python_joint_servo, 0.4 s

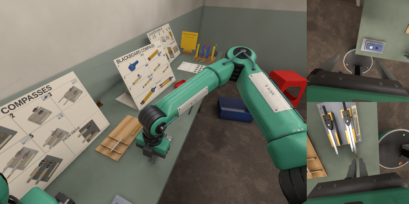R joints 120 53 -123 122 -79 74 152, 483 -250 38, 0 1 -100, -100 -1 0, 9. L joints 119 32 -92 105 118 -97 75, 492 92 238, 0 0 -100, 0 -100 0, 110. Torso joints 464. Base. Camera 325 53 579, 36 -70 -61, -89 -46 0
right.servo_j([2.101, 0.923, -2.140, 2.130, -1.374, 1.291, 2.656])
right.gripper.move(0.009)
left.servo_j([2.085, 0.550, -1.598, 1.837, 2.058, -1.686, 1.309])
left.gripper.move(0.110)
torso.move(0.464)
base.move(0.000, 0.000, 0.000)

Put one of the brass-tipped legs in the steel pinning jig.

right.servo_j([2.102, 0.930, -2.141, 2.129, -1.374, 1.294, 2.649])
right.gripper.move(0.000)
